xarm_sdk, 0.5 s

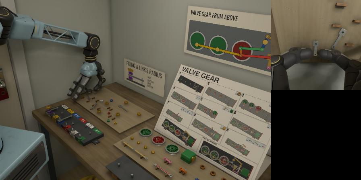R 889 99 20, 0 0 -100, -85 53 0, 13, tips 0 -19 158, 30 125 157, 0 17 160, -30 124 157. Base. Camera -212 -430 612, 87 23 -44, 26 -97 1
arm.set_servo_cartesian([888.9, 98.5, 20.1, 179.9, -0.1, -121.8])
arm.set_gripper_position(70)
arm.move_thumb(0.0, -19.2, 158.4)
arm.move_index(30.3, 124.7, 156.8)
arm.move_middle(0.0, 16.6, 160.5)
arm.move_ring(-30.3, 124.4, 157.0)
base.move(0.0, 0.0, 0.0)

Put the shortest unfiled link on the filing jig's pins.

arm.set_servo_cartesian([888.7, 99.1, 10.9, 179.9, -0.1, -121.5])
arm.set_gripper_position(26)
arm.move_thumb(0.0, -14.0, 158.1)
arm.move_index(30.3, 124.8, 157.0)
arm.move_middle(0.0, 11.8, 160.3)
arm.move_ring(-30.3, 124.0, 157.1)
